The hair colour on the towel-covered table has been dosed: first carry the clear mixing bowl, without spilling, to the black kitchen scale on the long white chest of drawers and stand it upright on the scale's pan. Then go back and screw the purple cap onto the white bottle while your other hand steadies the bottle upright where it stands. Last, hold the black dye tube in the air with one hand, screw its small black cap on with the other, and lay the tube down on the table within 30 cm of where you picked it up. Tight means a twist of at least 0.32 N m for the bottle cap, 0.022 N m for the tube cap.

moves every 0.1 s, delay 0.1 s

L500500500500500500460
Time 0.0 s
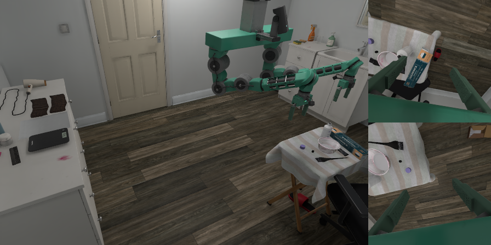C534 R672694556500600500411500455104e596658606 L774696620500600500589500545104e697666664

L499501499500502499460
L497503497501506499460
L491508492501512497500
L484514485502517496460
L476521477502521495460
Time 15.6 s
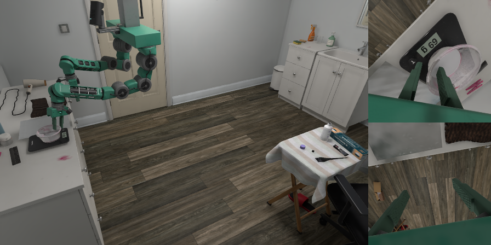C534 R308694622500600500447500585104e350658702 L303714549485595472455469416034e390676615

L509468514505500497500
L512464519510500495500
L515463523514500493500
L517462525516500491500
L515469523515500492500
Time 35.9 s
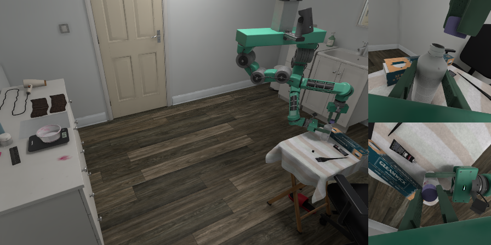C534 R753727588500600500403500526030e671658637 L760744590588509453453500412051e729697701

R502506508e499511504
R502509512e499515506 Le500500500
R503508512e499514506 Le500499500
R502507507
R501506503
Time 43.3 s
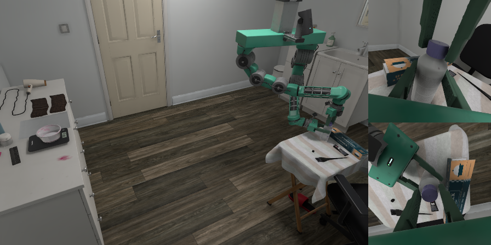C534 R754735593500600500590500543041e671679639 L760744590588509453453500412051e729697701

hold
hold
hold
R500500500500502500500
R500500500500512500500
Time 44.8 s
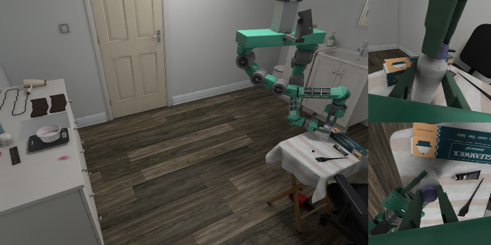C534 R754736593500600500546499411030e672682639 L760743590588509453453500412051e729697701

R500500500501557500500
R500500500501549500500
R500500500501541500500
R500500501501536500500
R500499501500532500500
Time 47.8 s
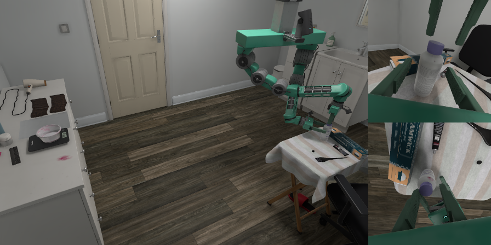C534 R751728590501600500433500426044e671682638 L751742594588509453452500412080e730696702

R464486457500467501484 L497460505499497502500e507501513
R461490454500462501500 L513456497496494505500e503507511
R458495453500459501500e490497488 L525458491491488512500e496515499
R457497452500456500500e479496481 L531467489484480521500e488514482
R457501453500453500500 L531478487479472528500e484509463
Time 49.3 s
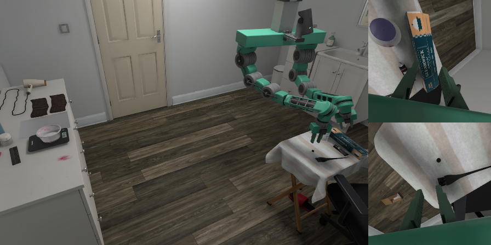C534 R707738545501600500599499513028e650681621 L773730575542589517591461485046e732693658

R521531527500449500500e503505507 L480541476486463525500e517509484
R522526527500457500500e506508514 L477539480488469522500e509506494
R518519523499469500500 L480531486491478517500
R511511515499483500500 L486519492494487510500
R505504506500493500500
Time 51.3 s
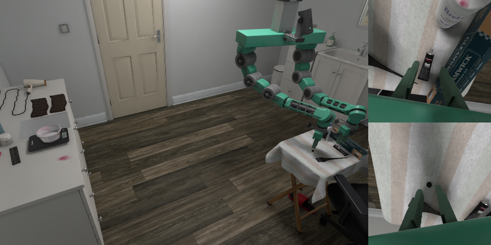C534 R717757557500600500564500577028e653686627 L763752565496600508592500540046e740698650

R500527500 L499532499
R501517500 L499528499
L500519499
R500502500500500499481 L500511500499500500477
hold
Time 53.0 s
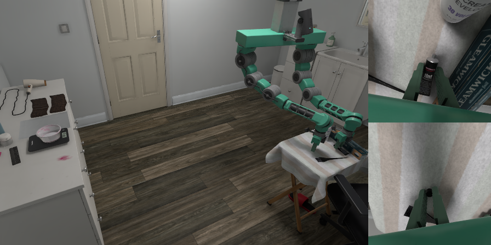C534 R717764556501600500563500577014e654687626 L762763564496600508592500539027e740701651

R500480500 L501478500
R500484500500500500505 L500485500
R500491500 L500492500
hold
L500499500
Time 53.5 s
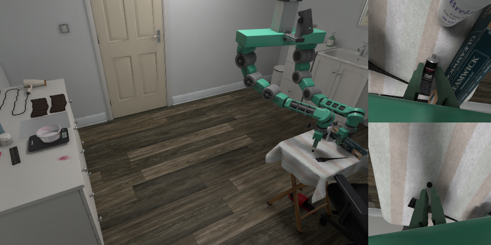C534 R717756556501600500564500577009e653687627 L762755564496600508592500539027e740700650

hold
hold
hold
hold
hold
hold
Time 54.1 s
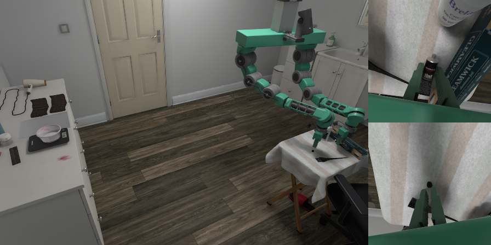C534 R717756556501600500564500577009e653687627 L762755564496600508592500539027e740699650

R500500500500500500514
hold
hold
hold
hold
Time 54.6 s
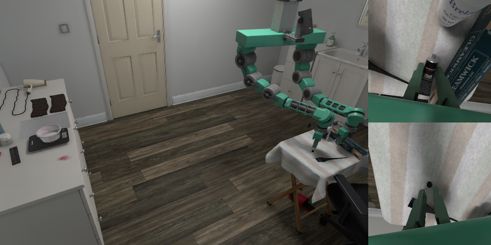C534 R717756556501600500564500577021e653687627 L762755564496600508592500539027e740699650

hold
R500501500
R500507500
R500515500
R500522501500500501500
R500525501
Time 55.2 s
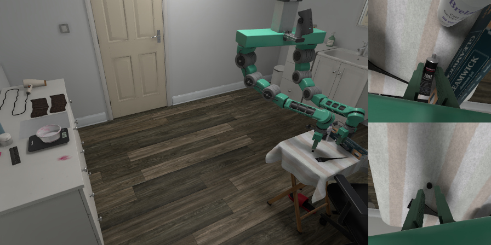C534 R717759556501600500564499577023e653687627 L762755564496600508592500539027e740699650

R500520501
R500513500500500500486
R500505499
hold
hold
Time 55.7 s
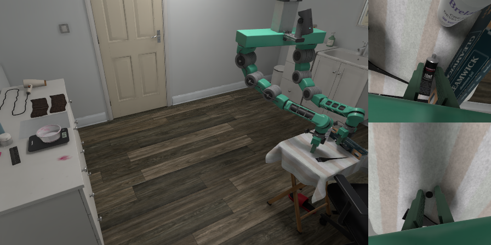C534 R717767557500600500563500577023e654687626 L762755564496600508592500539027e740699650

hold
hold
hold
R500500500500500500494
hold
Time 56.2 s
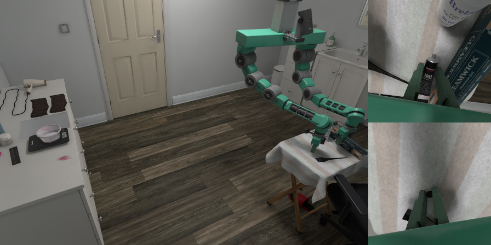C534 R717767557500600500564500577014e654687626 L762755564496600508592500539027e740699650

hold
R500495500
R500489500
R500481500
R500478500
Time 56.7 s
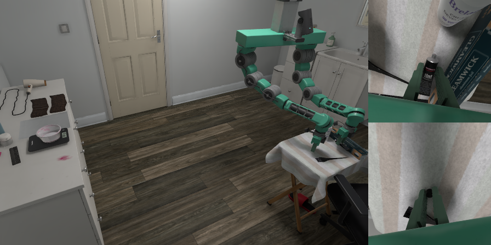C534 R717764557500600500563500577014e654687626 L762755564496600508592500539027e740699650

R500479500
R500484500
R500491500
hold
hold
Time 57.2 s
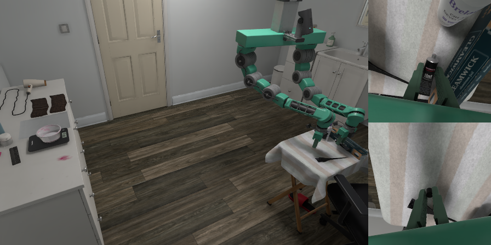C534 R717756557500600500564500577014e653687627 L762755564496600508592500539027e740699650

hold
hold
hold
hold
hold
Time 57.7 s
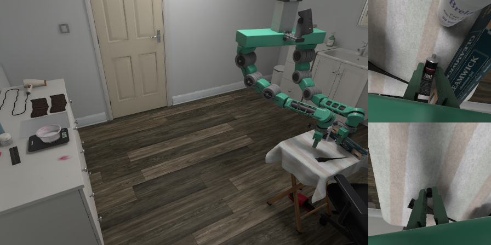C534 R717756557500600500564500577014e654686627 L762755564496600508592500539027e740699650

hold
hold
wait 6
R494494497 L501495500501505496500
R486486493500498500500 L502489501503512492500
R474474485500497500500 L503480501505522486500
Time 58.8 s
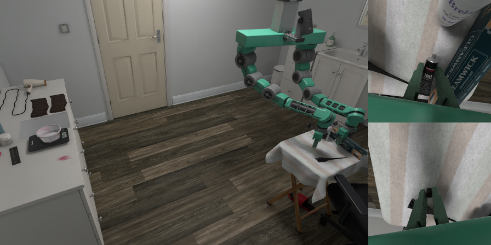C534 R717756557500600500563500577014e653687627 L763755564498600508593499537027e739699650

R465465481500496500500 L504474501507530481500
R462456477500495500500 L503468500510535477500
R463454477501494501500 L500468500512535476500
R468449475501493501500 L498468500513536476500
R473446474500492501500 L496468499515536476500
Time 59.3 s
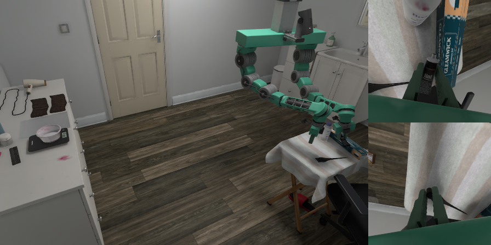C534 R701739548500600500558500582014e646684624 L764742565534593513594467488027e732695650

R484444475500490501500 L494471498517535475500
R496444477500489501500 L491472496518534474500
R516448484500488501500 L488476496518532474500
R532457493500487500500e513473490 L485478495519531474500e485502516
R546473507500487500500 L482483495520529473500
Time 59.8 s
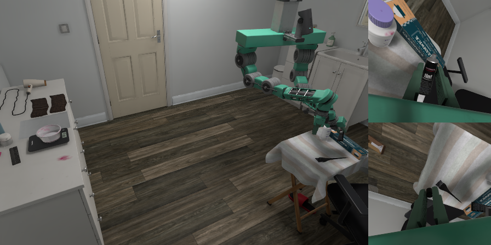C534 R695712536499600500543500590014e647666615 L760728563574567502549448431027e723695656

R554487517500487500500 L479486493521528471500
R555500526500488500500 L475491492521526470500
R551511532500490499500 L473496491521525469500
R544520538500491499500 L470503490521522469500
R537523539500492499500 L469507490519519470500
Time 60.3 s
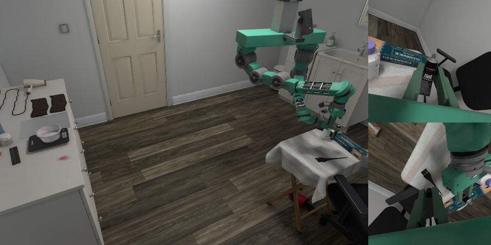C534 R720706545499600500523500597014e660659616 L749722560594528479488469406027e717698664

R527521532500494499500 L474508491514515476500
R517515522500496499500 L482506494509510483500
R508507511 L492504497504505491500
R503503504 L497501498
hold
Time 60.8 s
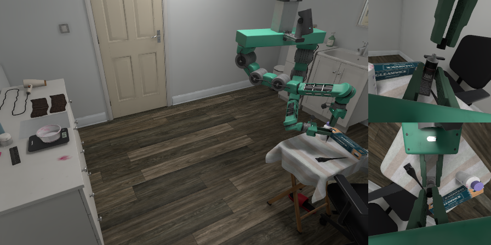C534 R732715558500600500514500599014e664666623 L738725557592500461461500408027e715702666

hold
Re500487500 L500500500
Re500487500
Re499489501 Le500501500
hold
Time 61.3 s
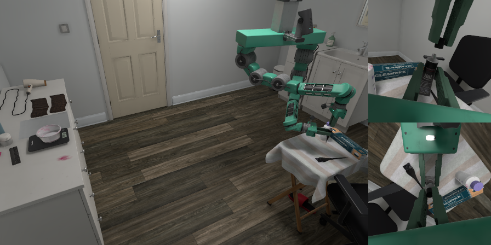C534 R732715558500600500514500599014e664665623 L738725556592499461461500408027e715702666

hold
hold
R503503500
R505506500
R505508500
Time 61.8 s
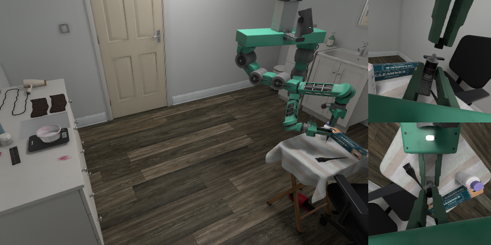C534 R732715558500600500514500599014e664663623 L738725556592500461461500408027e715702666

R503506500
R501504500
hold
hold
hold
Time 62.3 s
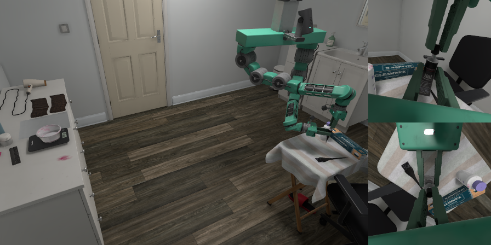C534 R734718558500600500514500599014e665663623 L738725556592500461461500408027e715702666

hold
R500500499
R500502499
R500503499
R500503500
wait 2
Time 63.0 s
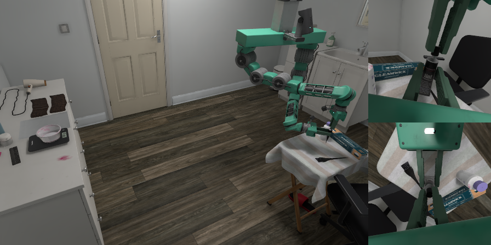C534 R734719558500600500514500599014e665663623 L738725556592500461461500408027e715702666

R500501500
R500503500
R500503500500502500500
R500502500500506500500
R500501500500520500500
R500501500500536500500
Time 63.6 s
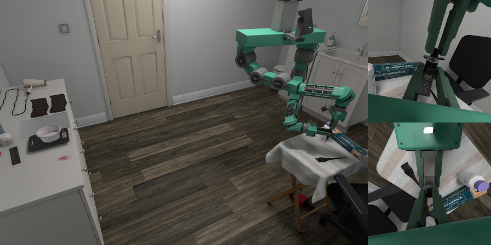C534 R734720558500600500516500599014e665664623 L738725556592500461461500408027e715702666

R500501500500550501500
R500501500500556501500
R500501500500557500500
R499501500500559500500
R499501500500559500500
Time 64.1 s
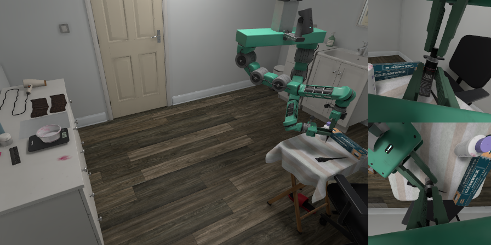C534 R734720558500600500582500557014e665667623 L738725556592500461461500408027e715702666

R499501500500559501500
R500501500500559501500 L501499500500500500500
R500500500500560500500
R499500500500559500500
R499501500501559500500 L500500500
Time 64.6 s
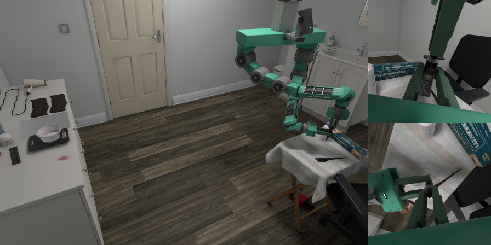C534 R734720558500600499592500460014e665670622 L738725556592500461461500408027e715702666

R499501500501560500500
R500501500500559500500
R500500501500559500500
R500501501500559500500
R500500501501560500500
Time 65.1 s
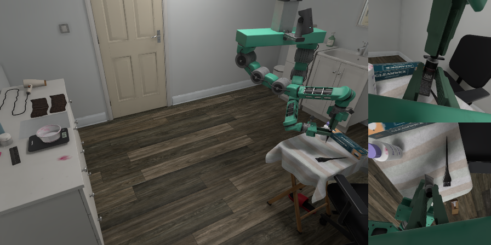C534 R734720558500600499516499401014e665672622 L738725556592500461461500408027e715702666

R500501501501559500500
R500500501500560500500
R500501501500557500500
R501500501500548500500
R501500501501535500510
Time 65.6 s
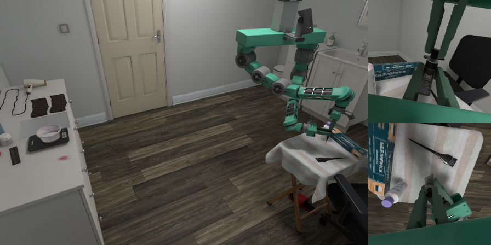C534 R733720558500600499425499434014e666674622 L738725557592500461461500408027e715702666

R501500500500520500509
hold
hold
hold
R500500500
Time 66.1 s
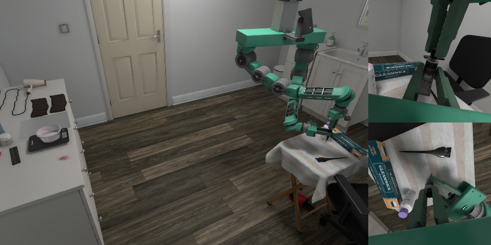C534 R734720558499600500408499461016e666673622 L738725556592500461461500408027e715702666

R500500500500498499500
R500500500500489500500
R500500500500477500500
R500500500500461500500
R499500500500449500500
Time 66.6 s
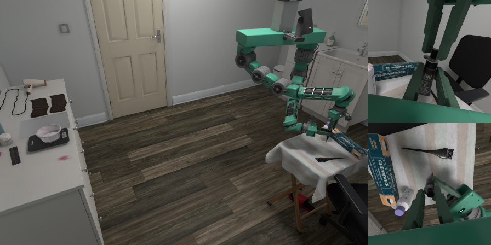C534 R734720559500600500415500448023e666673622 L738725556592500461461500408027e715702666

R499500499500443500500
R500499499500441500500
R500500499500440500500
R500500500500441500500
R500500500500440500500
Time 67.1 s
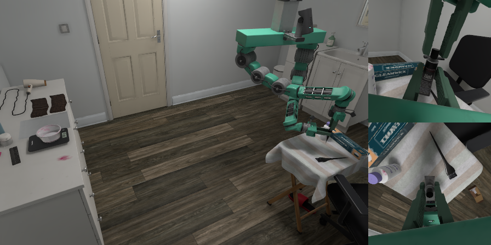C534 R734720558500600500491500400023e665673622 L738725556592500461461500408027e715702666

R500500500500441500500
R500500500500441500500
R500500500500442500500
R500500500500451500500
R500500500500465500488
